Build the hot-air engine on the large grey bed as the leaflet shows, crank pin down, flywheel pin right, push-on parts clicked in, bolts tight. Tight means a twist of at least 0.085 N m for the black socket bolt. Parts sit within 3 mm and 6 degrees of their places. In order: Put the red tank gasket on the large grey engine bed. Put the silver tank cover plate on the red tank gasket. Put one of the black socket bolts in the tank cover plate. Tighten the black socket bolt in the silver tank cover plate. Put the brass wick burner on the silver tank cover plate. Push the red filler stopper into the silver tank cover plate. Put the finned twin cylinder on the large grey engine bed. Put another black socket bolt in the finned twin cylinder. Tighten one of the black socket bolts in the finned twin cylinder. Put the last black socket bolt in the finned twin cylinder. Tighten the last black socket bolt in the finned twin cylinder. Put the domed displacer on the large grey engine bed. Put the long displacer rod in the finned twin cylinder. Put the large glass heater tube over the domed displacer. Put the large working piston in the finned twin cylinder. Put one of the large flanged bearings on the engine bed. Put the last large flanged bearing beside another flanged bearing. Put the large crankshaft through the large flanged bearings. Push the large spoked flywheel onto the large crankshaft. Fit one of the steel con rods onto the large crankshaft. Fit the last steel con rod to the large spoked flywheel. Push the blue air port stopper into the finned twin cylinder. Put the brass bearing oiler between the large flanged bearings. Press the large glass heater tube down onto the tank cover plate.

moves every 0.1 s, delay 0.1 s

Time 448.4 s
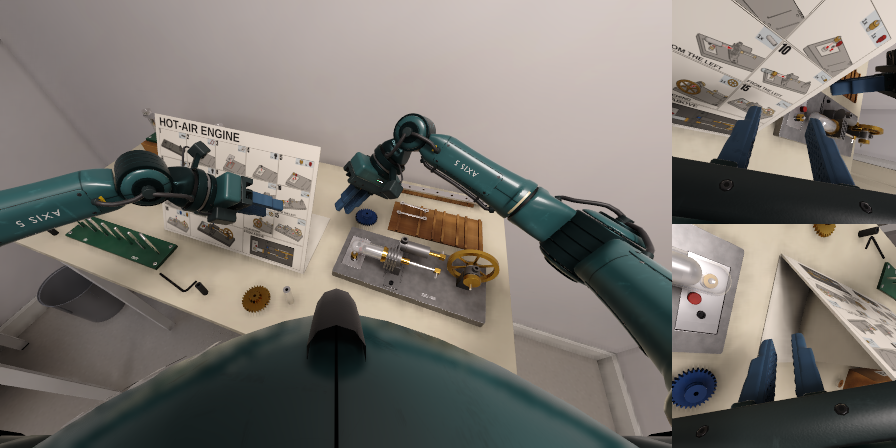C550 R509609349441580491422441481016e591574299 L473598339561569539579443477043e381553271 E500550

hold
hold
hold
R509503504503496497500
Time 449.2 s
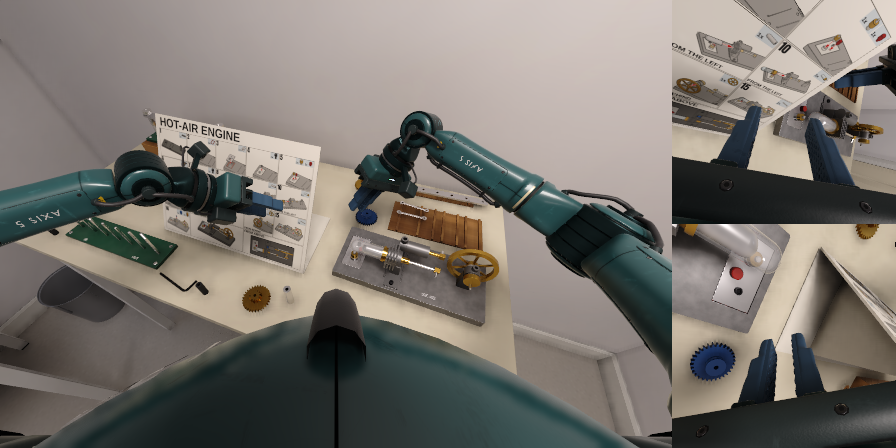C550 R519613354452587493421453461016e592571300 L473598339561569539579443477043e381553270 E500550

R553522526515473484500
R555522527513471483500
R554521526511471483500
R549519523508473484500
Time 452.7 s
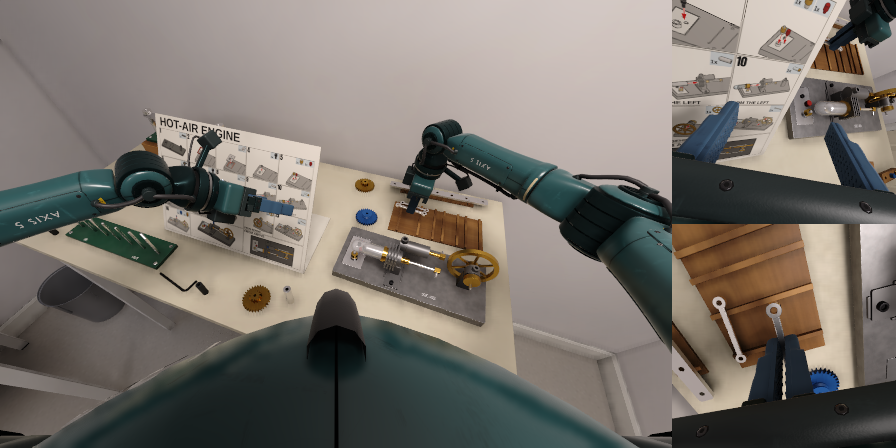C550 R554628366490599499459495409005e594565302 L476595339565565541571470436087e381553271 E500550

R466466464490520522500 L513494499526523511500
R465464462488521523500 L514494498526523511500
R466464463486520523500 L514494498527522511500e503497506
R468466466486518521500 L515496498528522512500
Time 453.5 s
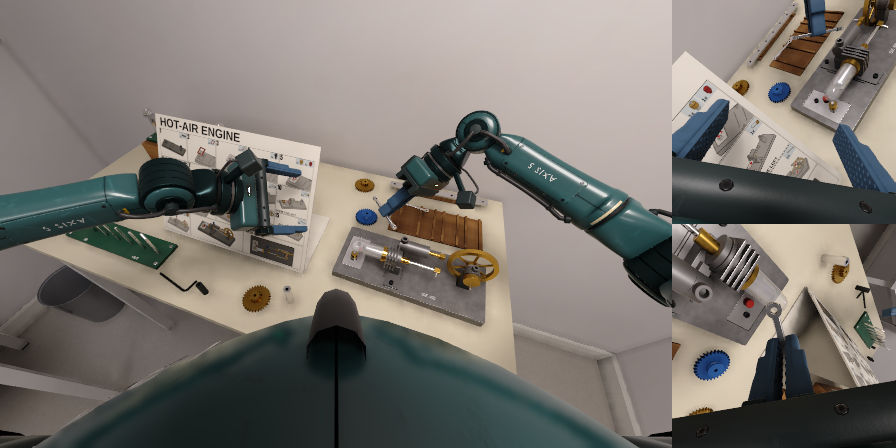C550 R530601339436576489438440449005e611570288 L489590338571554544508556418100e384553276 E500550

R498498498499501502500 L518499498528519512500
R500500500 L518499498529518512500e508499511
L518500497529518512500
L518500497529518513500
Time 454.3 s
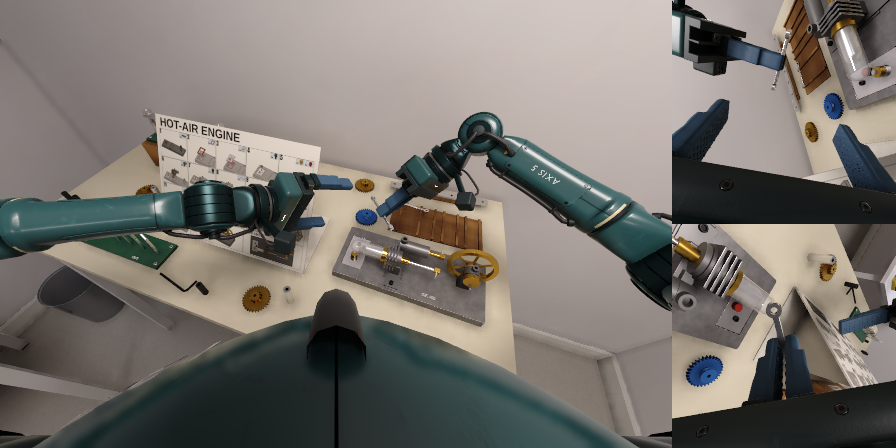C550 R528600338434574489439437452005e612570287 L506590336578542547450587503100e392556285 E500550

L516504498531515513500e510526500
L515505498532514513500e511527498
L514506498532513513500e511526497
L513507498532513514500e511527495
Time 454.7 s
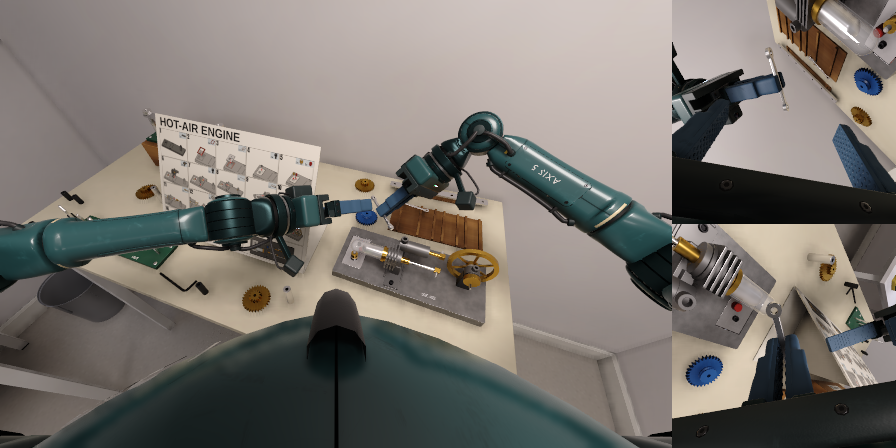C550 R528600338434574489439437452005e612570287 L513592335580536547441561553100e397566286 E500550

L512507499532513514500e511527493
L512508499532512513500e511525492
L510509499531511513500e510522492
L508509498528509512500e508519492
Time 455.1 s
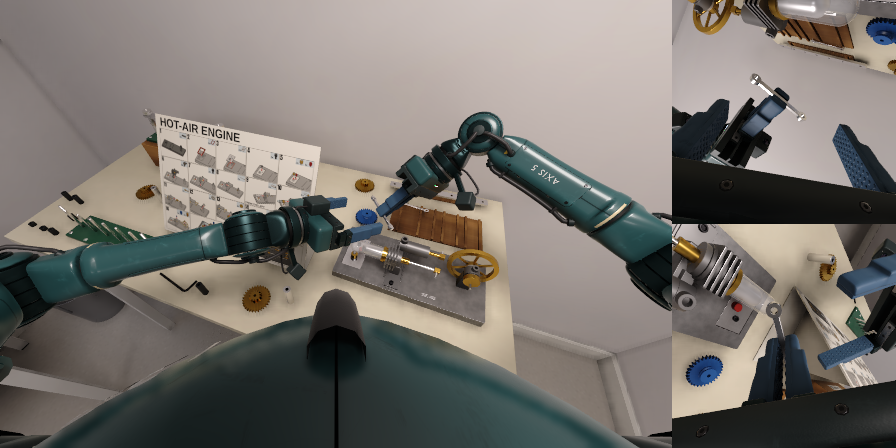C550 R528600338434574489439437452005e612570287 L518596334582530548446514583100e402577284 E500550

L505508499524508510500e505513494
L504506500519506508500e504510495
L502504500512503505500e503508496
L501502500506502502500e501504497
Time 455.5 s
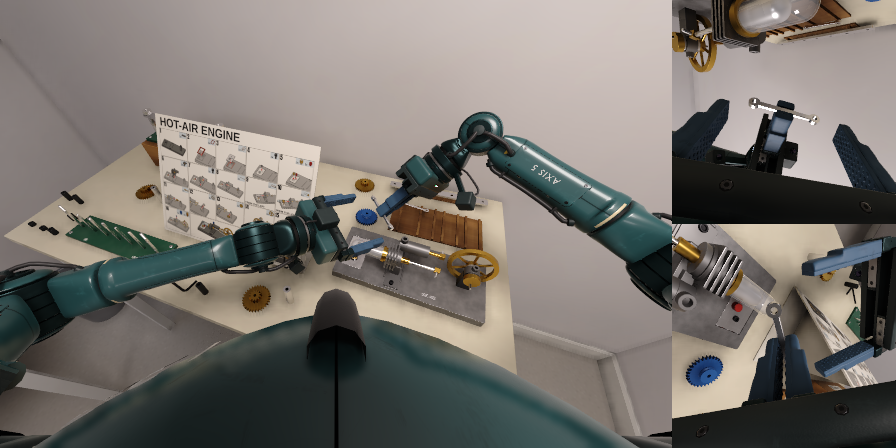C550 R528600338434574489439437452005e612570287 L521599334583526549456478587100e404583281 E500550

hold
hold
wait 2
L500500499
L501500499
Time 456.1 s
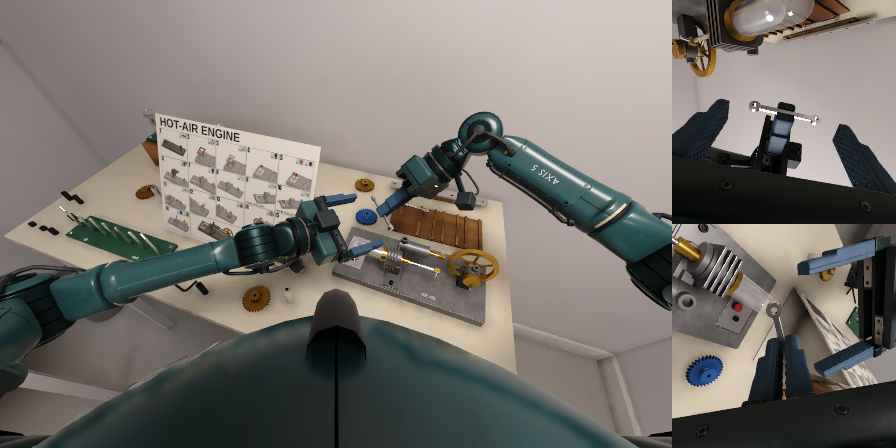C550 R528600338434574489439437452005e612570287 L521599334584526548457475587100e405584280 E500550

hold
hold
hold
B496500500
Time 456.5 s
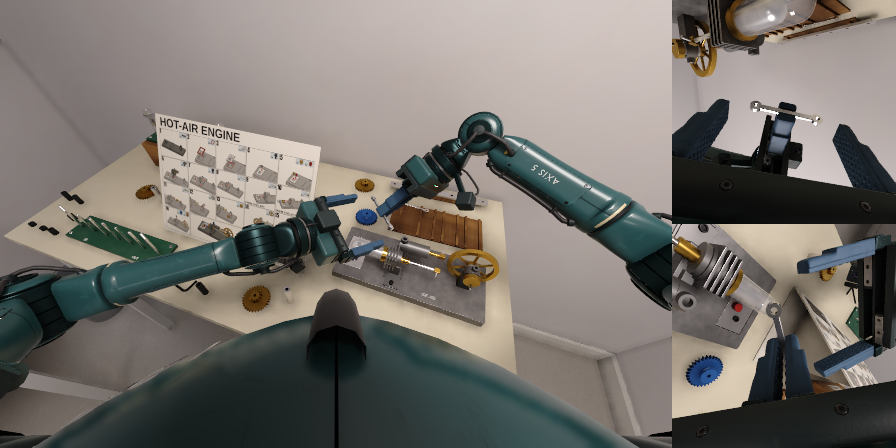C550 R528600338434574489439437452005e612570287 L521599334584526548457475587100e405585280 E500550

B486500500
B473500500
B460500500
B450500500
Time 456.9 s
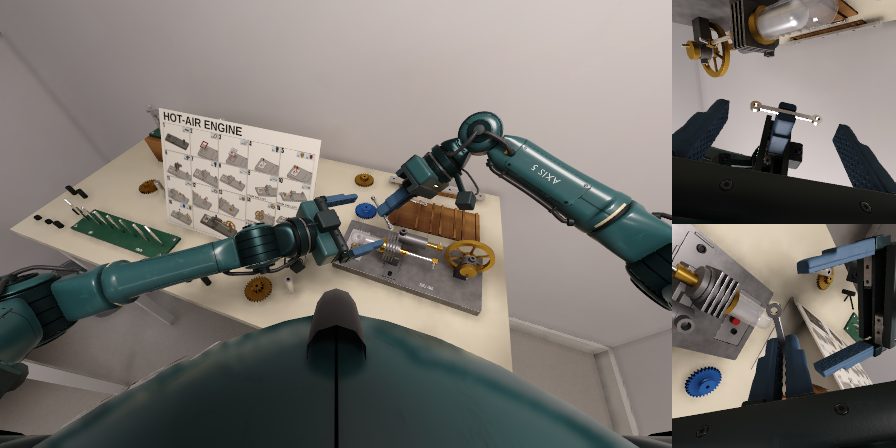C551 R528600338434574488439437452005e612570289 L521599334584526548457475587100e405584282 E500550

B444500500
B441500500
B442500500
B448500500
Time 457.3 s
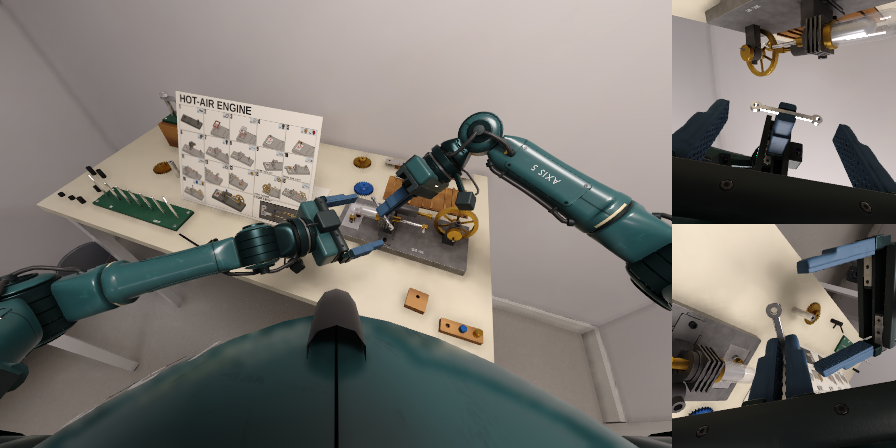C550 R528600338434574489439437452005e612570290 L521599334584526548457475587100e405584283 E500550

B457500500
B468501500
B481501500
B493499500
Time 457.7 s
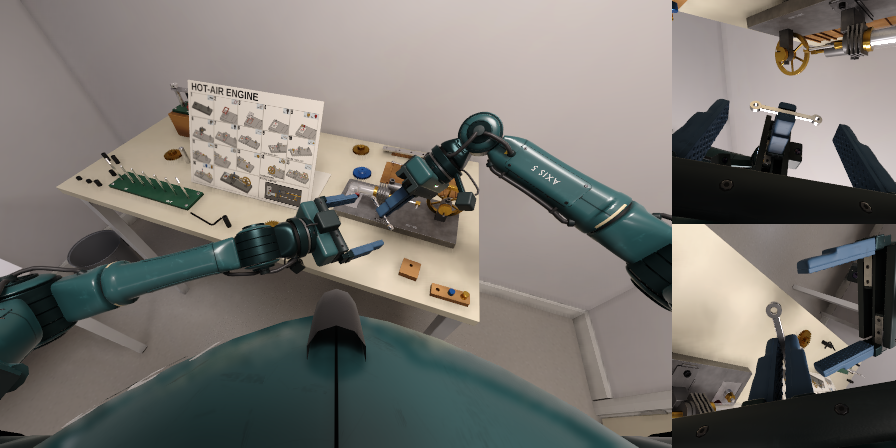C550 R528600338434574489439438452005e612570289 L521599334584526549457475587100e405585282 E500550

B501496500
B502491500
B501485500
B500479500
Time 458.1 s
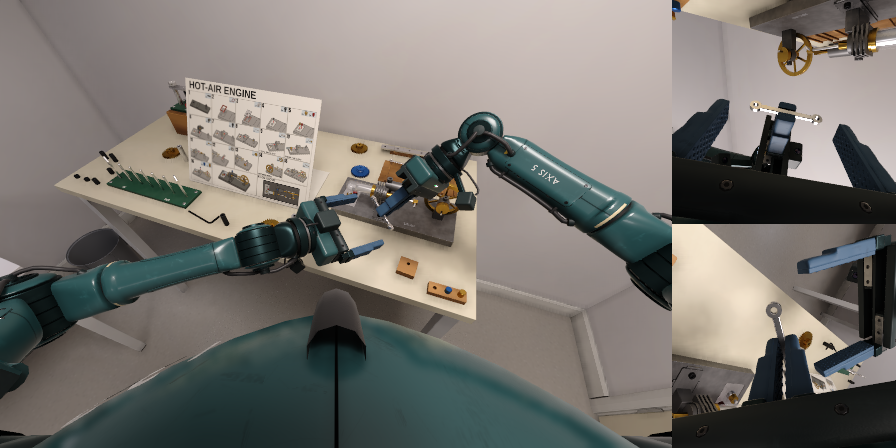C550 R529600338434574488438437452005e611570287 L521599334584526548457475587100e404584280 E500550

B500475500
B501471501
B501469501
B501467500
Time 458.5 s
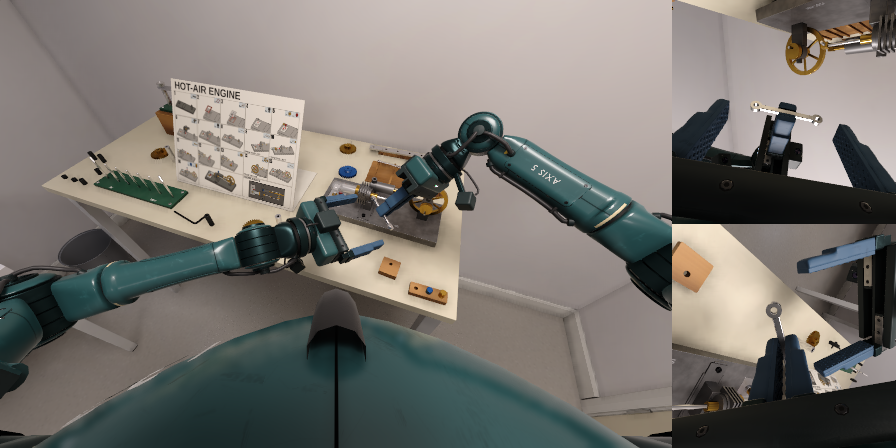C550 R529600338434574489439437452005e610570287 L521599334584526548457475587100e403585280 E500550

B501466500
B502465500
L500500500 B502466500
B501468501
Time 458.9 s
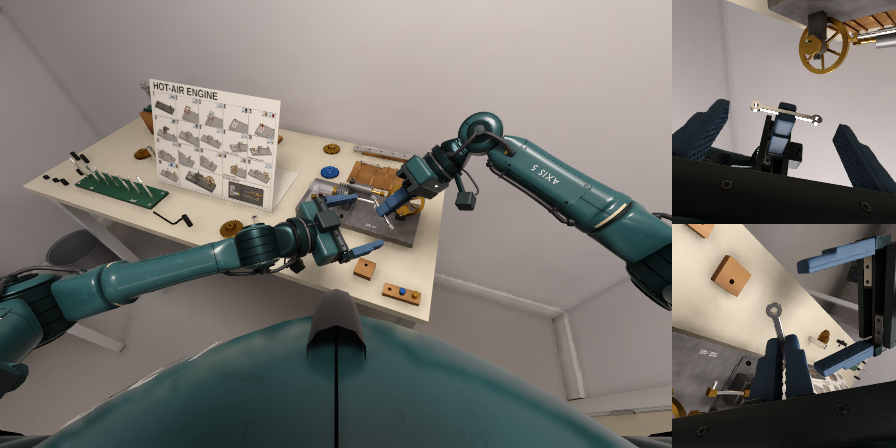C550 R528600338434574489439437452005e610570287 L521599334584526548457475587100e403585280 E500550

B501471501
B501474500
B501479500
B501484500
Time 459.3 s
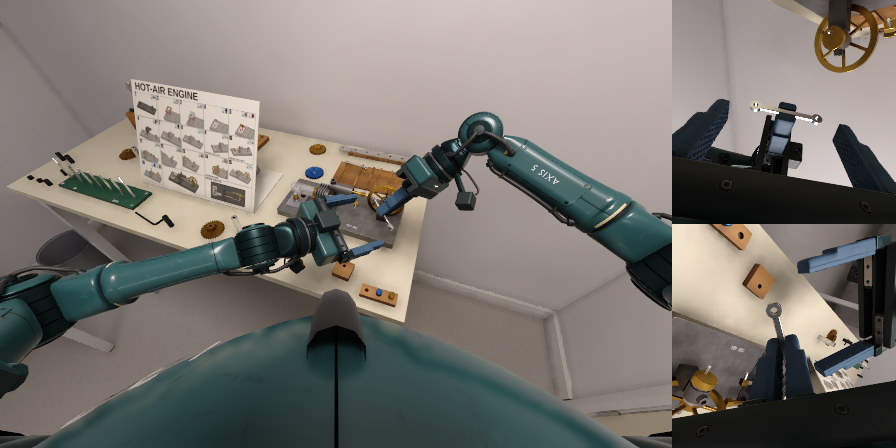C550 R528600338434574489439437452005e610570287 L521599334584526548457475587100e403584280 E500550

B501490500
B500495500
hold
hold
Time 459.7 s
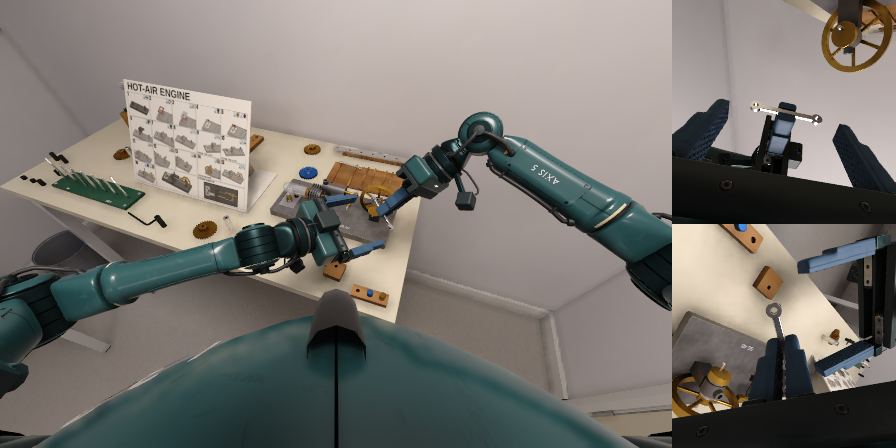C550 R528600338434574489439437452005e612570287 L521599334584526548457475587100e405584280 E500550

hold
hold
L506502505501500500500
L512503511
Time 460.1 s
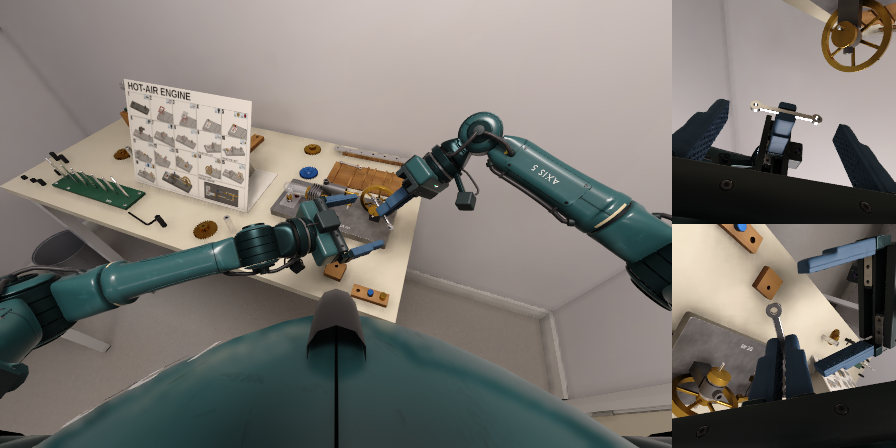C550 R528600338434574489439437452005e612570287 L521599334584526548457475587100e405584280 E500550

L514504512501499500500
L512504509
L510503507
L509502506
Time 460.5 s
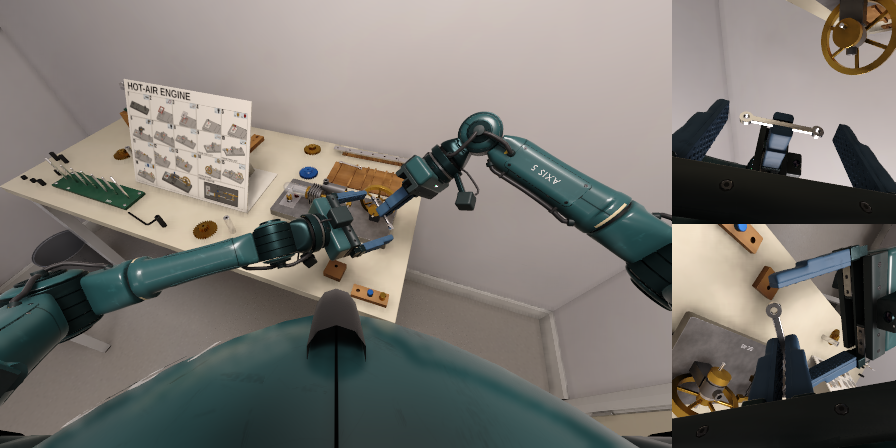C550 R528600338434574489439437452005e612570287 L527601339583525549457474586100e411587283 E500550

L506502503
hold
hold
hold
hold
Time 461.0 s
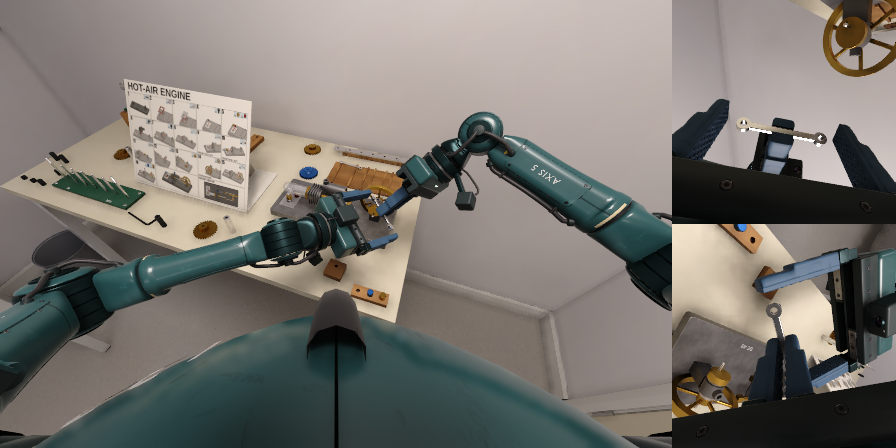C550 R528600338434574489439437452005e612570287 L529602340583525549457474586100e413587284 E500550

hold
L499500501
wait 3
L500500500500500500460
L500500500500500500460
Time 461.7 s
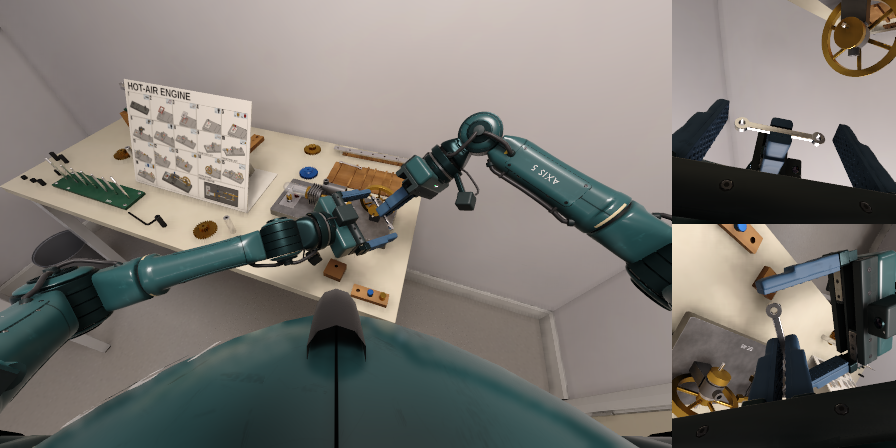C550 R528600338434574489439437452005e612570287 L529602340583525549457474586099e413587284 E500550

L500500500500500500460
L500500500500500500460
L500500501500500500490
L500500501500500500490
L500500501500500500490
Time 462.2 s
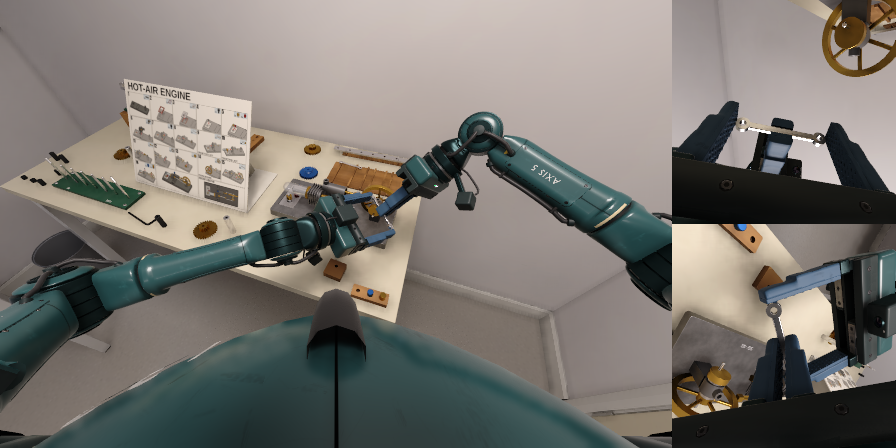C550 R528600338434574489438437452005e612570287 L529602340583525549457474586083e413587285 E500550

hold
hold
hold
hold
R500500499500500500512
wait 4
L500500499
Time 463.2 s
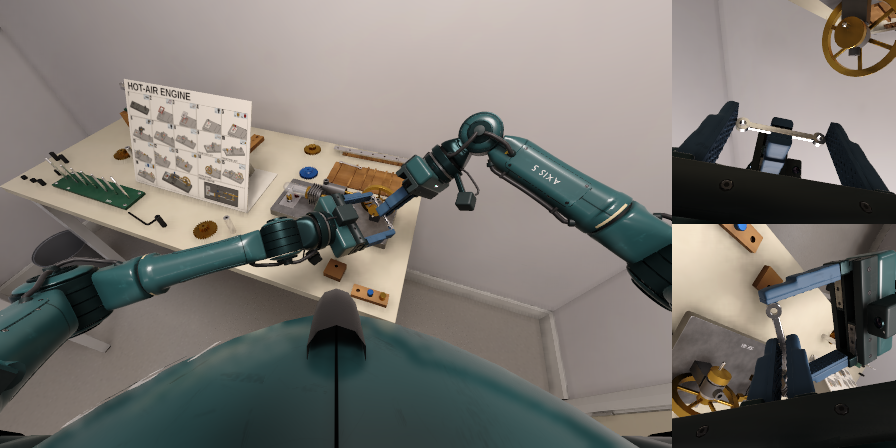C550 R528600338434574489438438452011e612570287 L529602340583525549457474586083e413587285 E500550

L500500499
hold
hold
hold
R506493501
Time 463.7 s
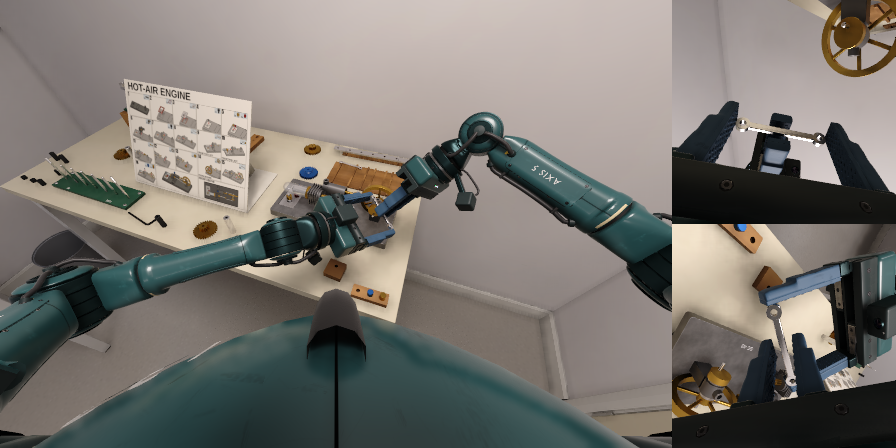C550 R528600338434574489438437452017e612570287 L529602340583525549457474586083e413587285 E500550

R513486502
R519479503
R524475503 L501499501
R531474503 L503493508496498502500
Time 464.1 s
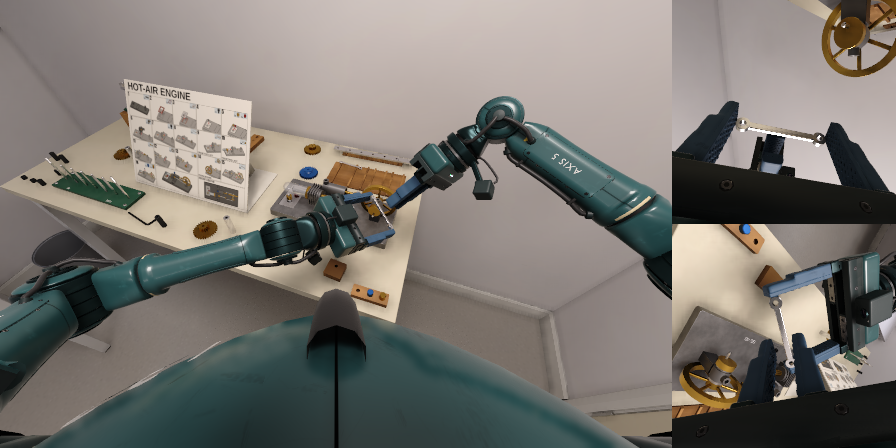C550 R535593339434574489438438452017e614568286 L529602340583525549457474586083e413587285 E500550

R536476501 L505487516490495505500
R537478500 L506482524484492509500
R533479499 L505479530480489512500
R525484500 L501483532477485514500e530461534
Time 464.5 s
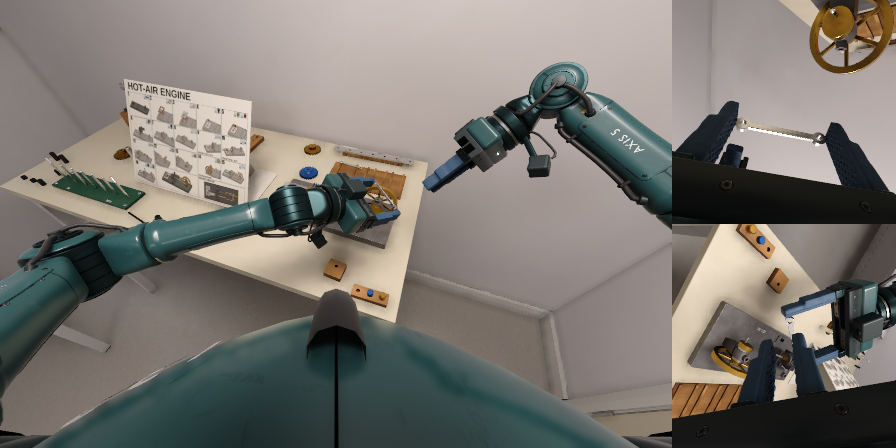C550 R550582339434574489438438452017e621562282 L531595349575541551450485585083e417579294 E500550

R517490500 L497492530476481516500
R509495500 L491506522477477517500
L485519514480475517500
L481536504483474516500
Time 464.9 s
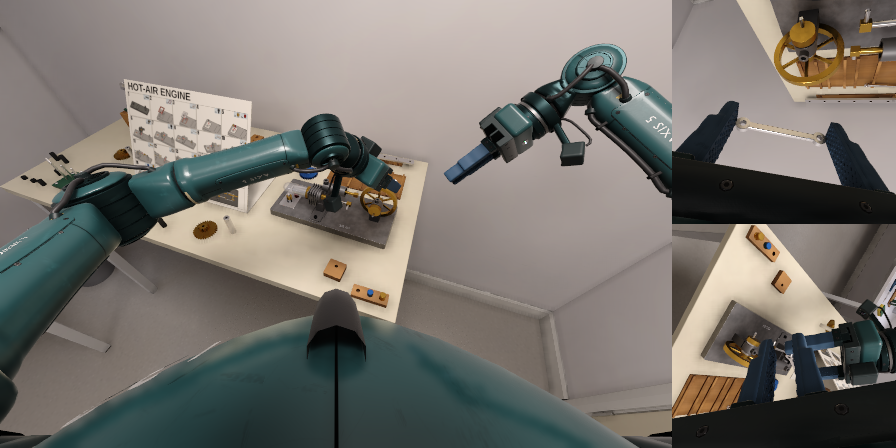C550 R557579339434574489438438452017e623559280 L528594360545574549427499569083e431564306 E500550

R499500500 L479547495486475515500
L481547490491480513500
L485540488495486510500
L490530491497491506500
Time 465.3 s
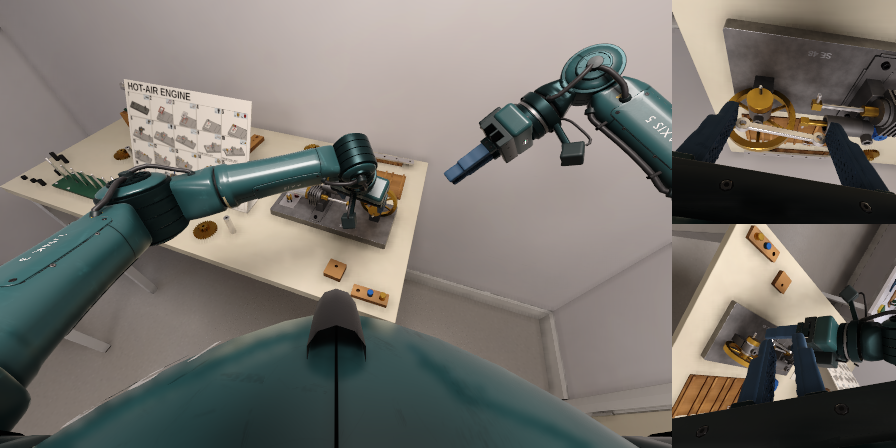C550 R557579339434574489438438452017e623559280 L520614358512589544409492541083e442565308 E500550

L495521495498496502500
L499517498
L500513499500500500500
L500507499
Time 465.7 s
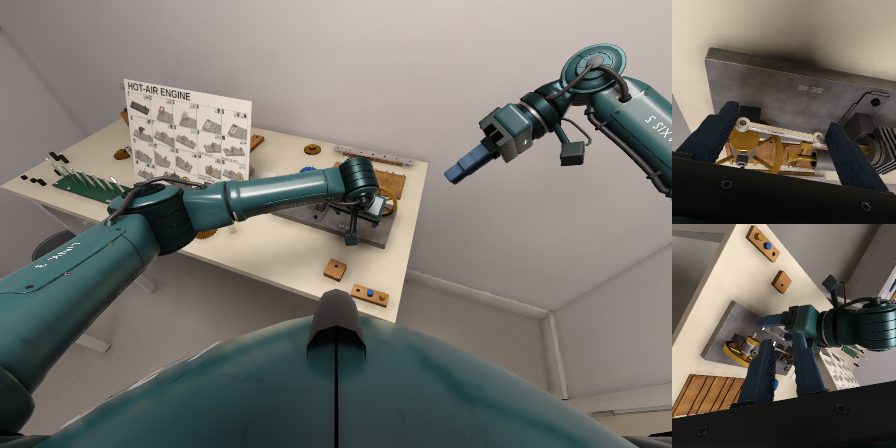C550 R557579339434574489438438452017e623559280 L518623356506590542407490536083e444569306 E500550

L500503500
hold
hold
L500501503497503497500e497504498
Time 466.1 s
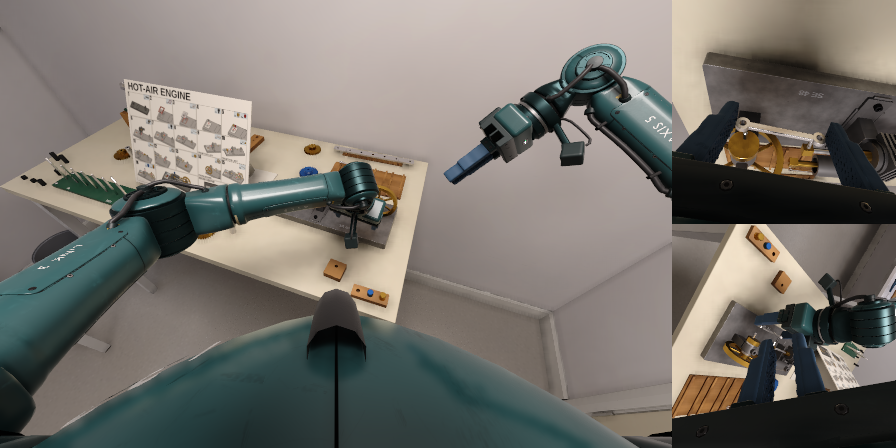C550 R557579339434574489438438452017e623559280 L518624356506590542407490536083e444570306 E500550

L501503507493507495500
L501504508493507495500
L502503506495505496500
L502501505
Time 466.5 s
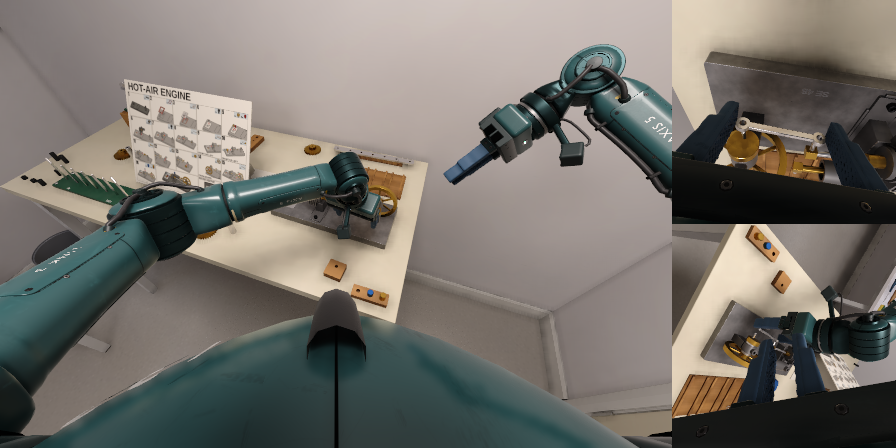C550 R557579339434574489438438452017e623559280 L518626358515593534410499544083e443571305 E500550

L502499505500501500500
L502499504
hold
hold
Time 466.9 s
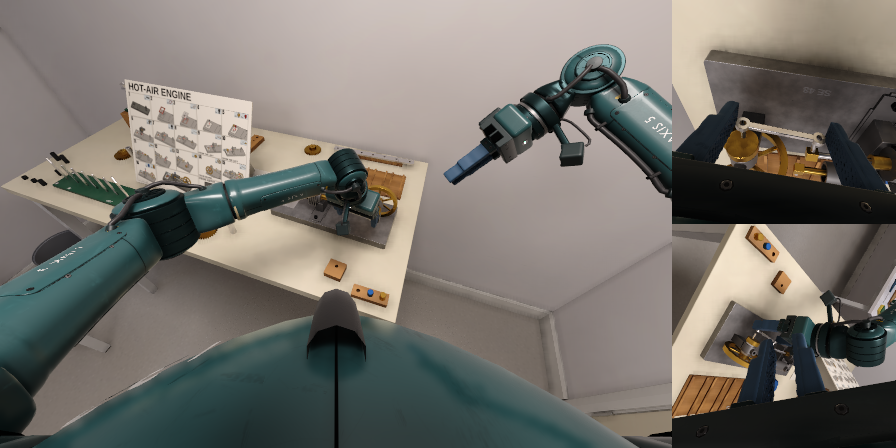C550 R557579339434574489438438452017e623559280 L519626359516593532410500545083e444570306 E500550

hold
L500499500
L499499498
L498499496
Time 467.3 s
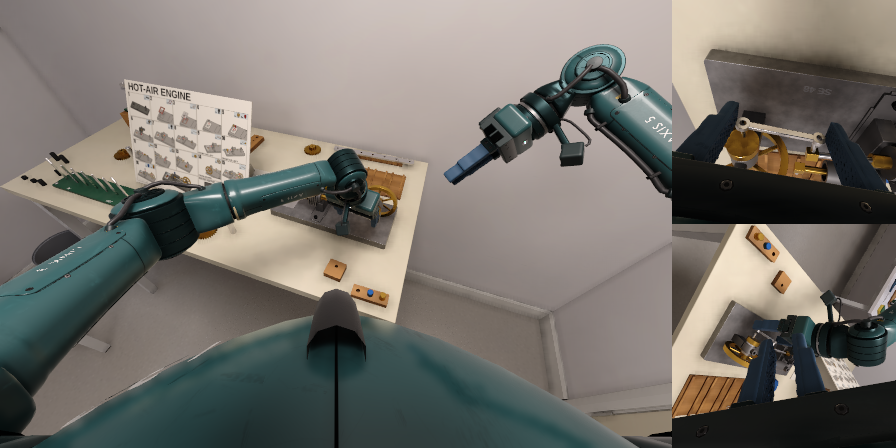C550 R557579339434574489438438452017e623559280 L519626359516593532411500545083e444570306 E500550

L498500494
hold
L499500499
hold
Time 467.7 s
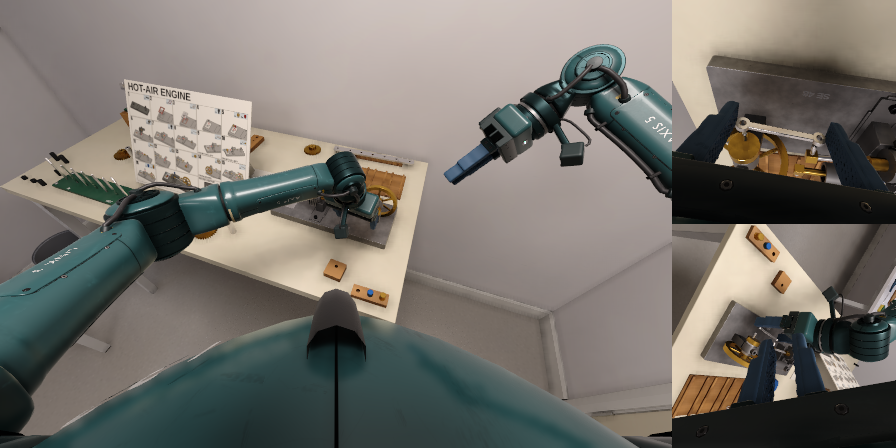C550 R557579339434574489438438452017e623559280 L518626357516593533411500545083e442571305 E500550

hold
L501500502501500500500
L503501504502501499500
L503501505502501500500
L502500505
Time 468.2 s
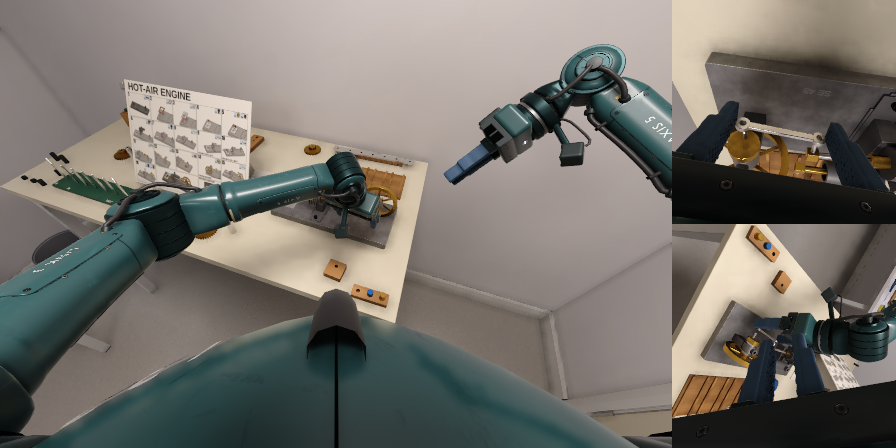C550 R557579339434574489438438452017e623559280 L519626359517592534411500546083e442571305 E500550

L502499503
hold
hold
L501498504502499503500
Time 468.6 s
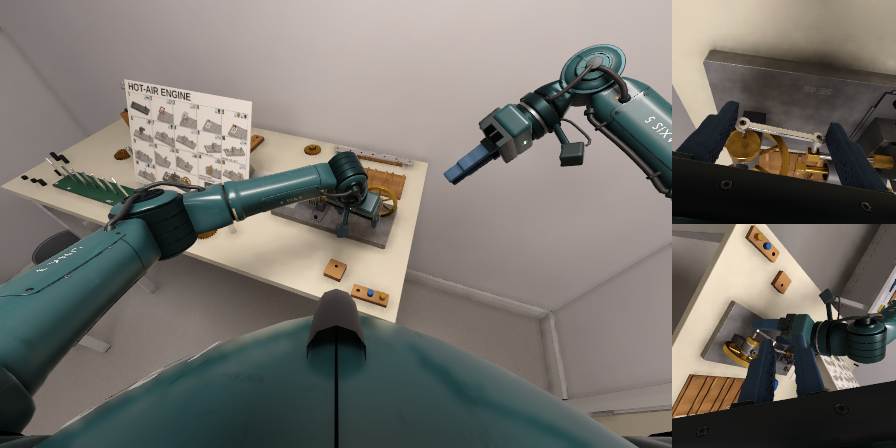C550 R557579339434574489438438452017e623559280 L519626359516593534411499545083e444571306 E500550

L501497505503497505500
L502496506503495503500
L503497507502495501500
L502498506502497500500
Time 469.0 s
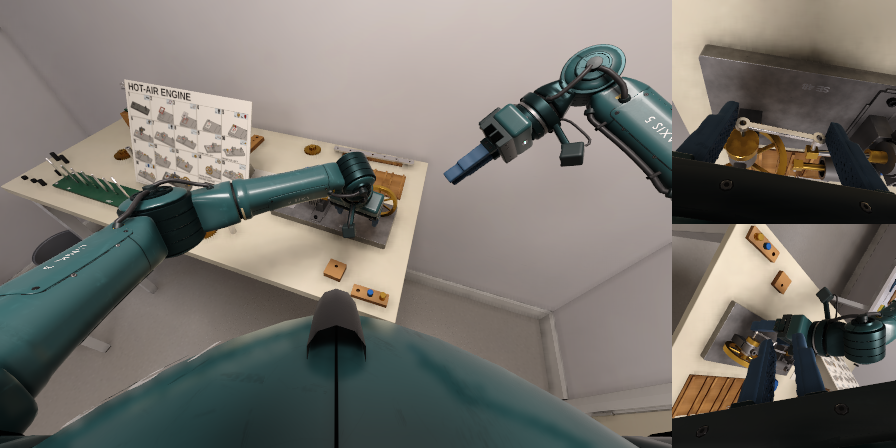C550 R557579339434574489438438452017e623559280 L519626360509593536408494539083e447570306 E500550

hold
hold
L500498503501505500500
L500498501501508500500
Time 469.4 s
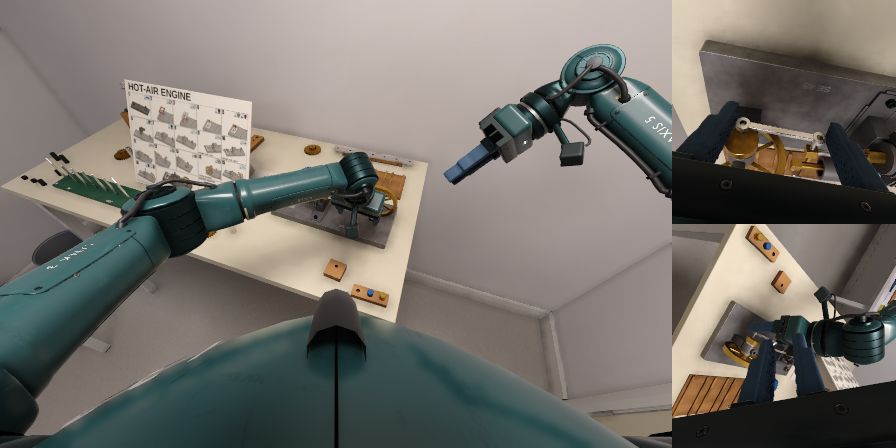C550 R557579339434574489438438452017e623559280 L519626360508593537408493538083e448570306 E500550

L500498502501506500500
hold
L501498503
hold
hold
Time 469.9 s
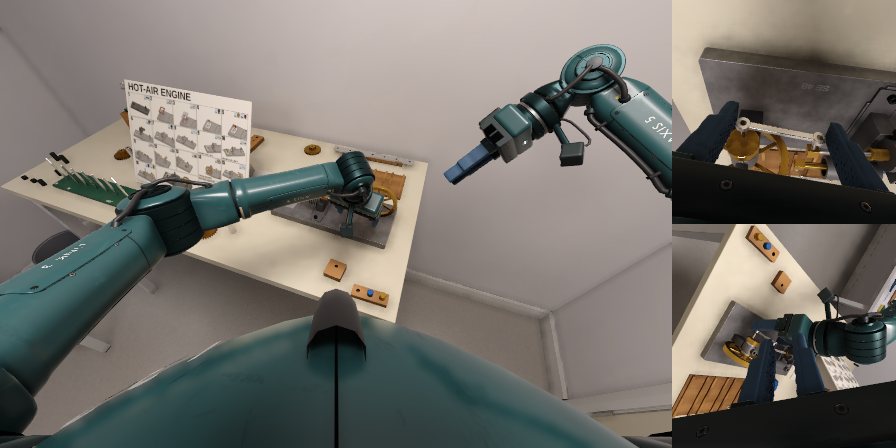C550 R557579339434574489438438452017e623559280 L519626360510593536410493543083e446569306 E500550

L500498501
L499498498
L498499496
L498500495
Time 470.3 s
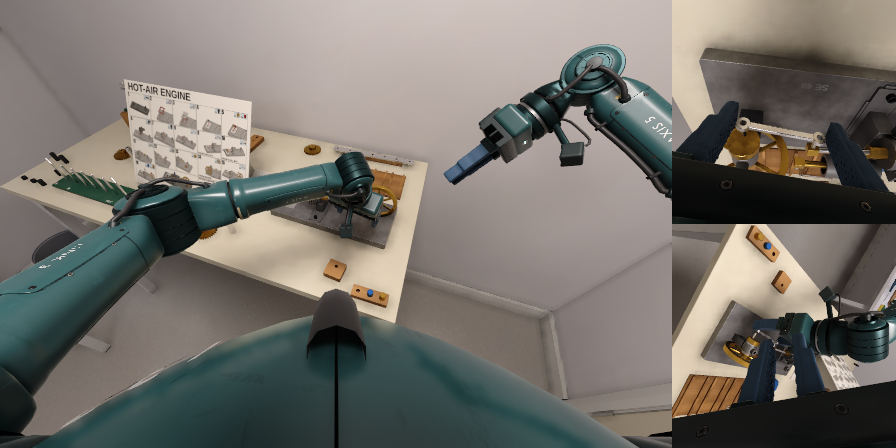C550 R557579339434574489438438452017e623559280 L519625359511592537410493544083e445569306 E500550

L498501496
hold
hold
hold
L502501502498501498500
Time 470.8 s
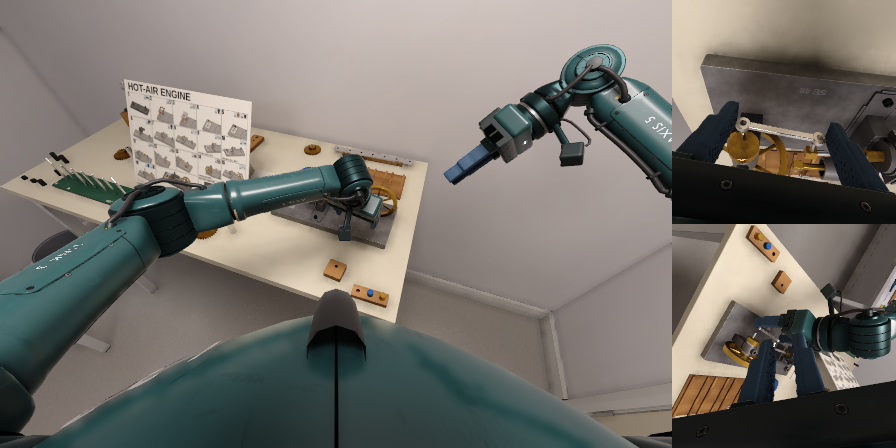C550 R557579339434574489438438452017e623559280 L518625358511592537410493544083e444569306 E500550

L503502504497501496500
L503501505
L502500505500501500500
hold
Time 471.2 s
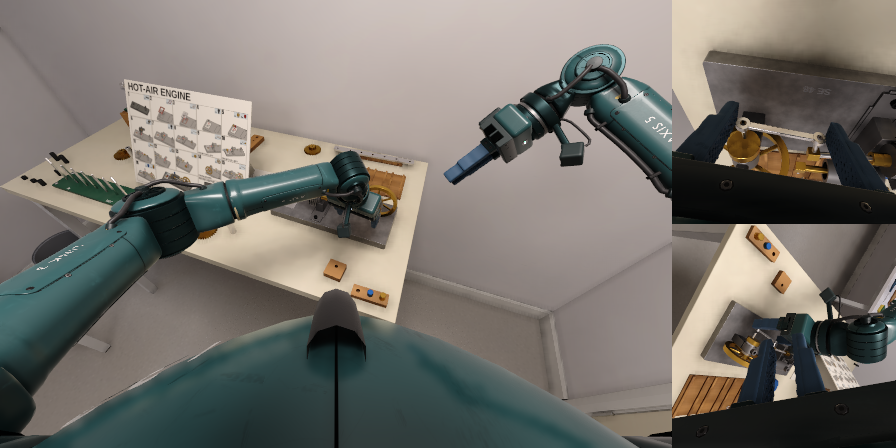C550 R557579339434574489438438452017e623559280 L519626359514593534411497545083e444570306 E500550

L501499503
hold
hold
hold
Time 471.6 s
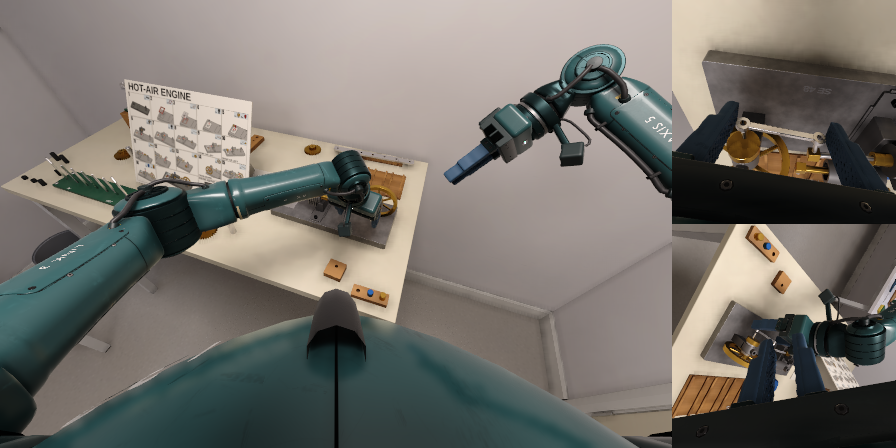C550 R557579339434574489438438452017e623559280 L519626359514593533411497545083e445570306 E500550

L501498504502499502500
L502497506503497503500
L502497507503496502500
L502497507502496501500
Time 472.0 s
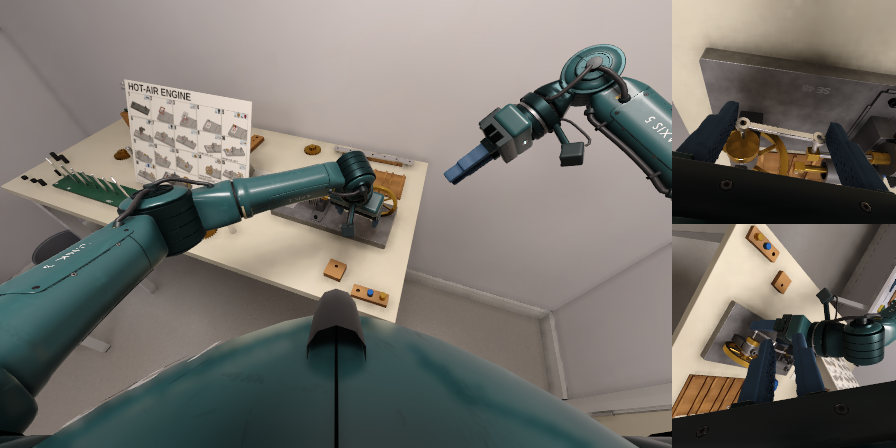C550 R557579339434574489438438452017e623559280 L519626360509593535409494541083e447569307 E500550

L502497507502498500500
hold
hold
L501496504502503499500
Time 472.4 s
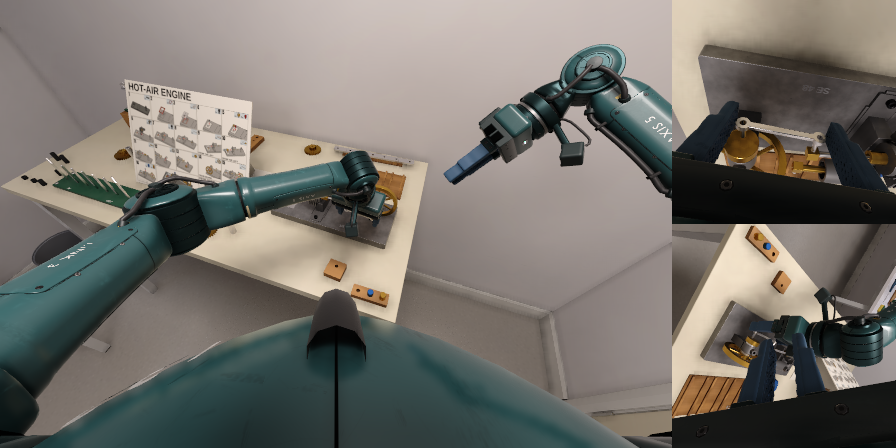C550 R557579339434574489438438452017e623559281 L519626360507593535408493539083e449569307 E500550

L500496503502506499500
L501497503502505499500
hold
hold
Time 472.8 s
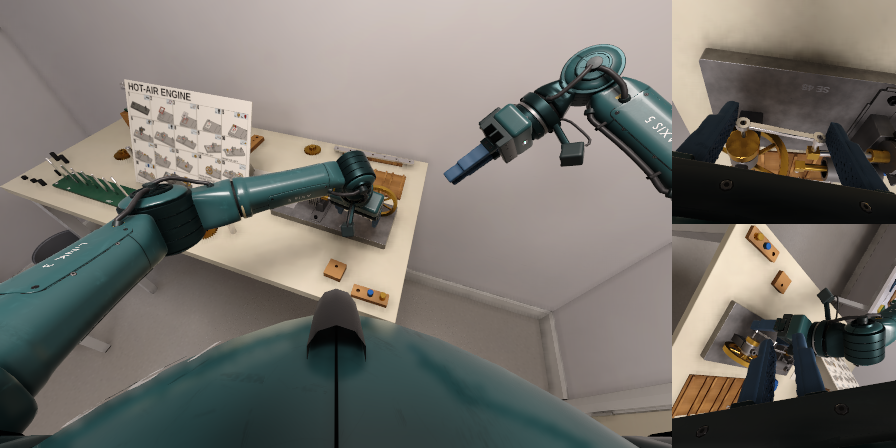C550 R557579339434574489438438452017e623559280 L519626360510593535410494543083e447569307 E500550

L502497504501501502500
L503496505500499503500
L503496507500497502500
L504497508502496501500
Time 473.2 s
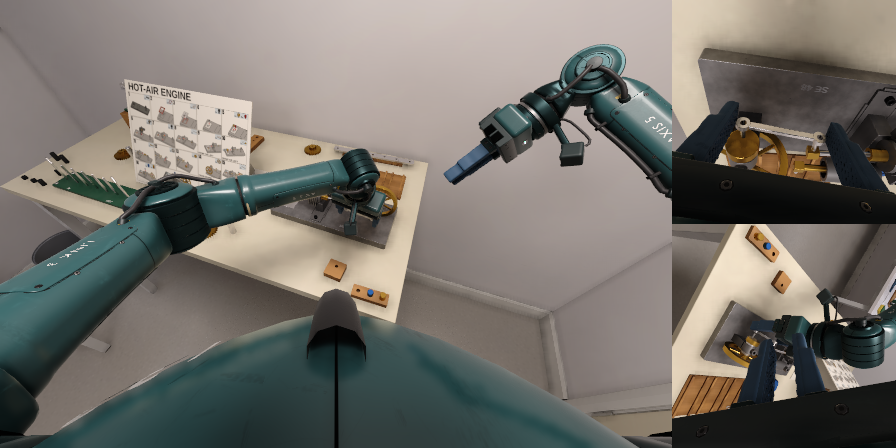C550 R557579339434574489438438452017e623559280 L519626360506594533409492540083e449568307 E500550

L503497507503498500500
hold
hold
hold
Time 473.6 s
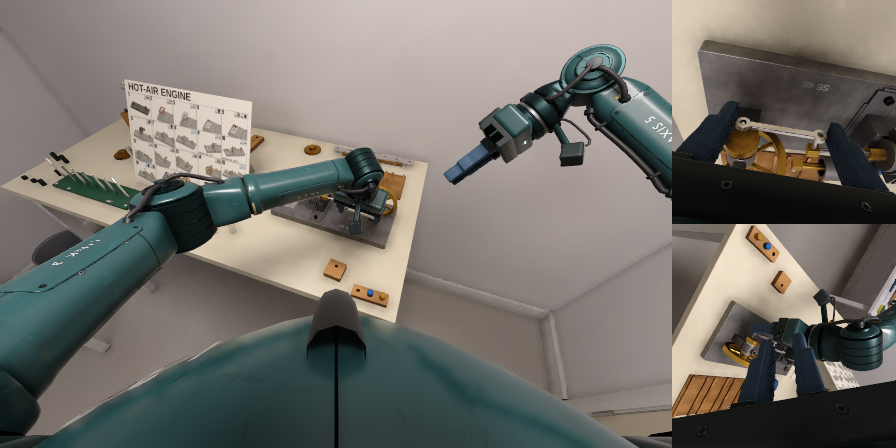C550 R557579339434574489438438452017e623559280 L520626361504594534407491537083e451568307 E500550

L501497503501505500500
L500497501501508500500
L501498501501507500500
L501498502
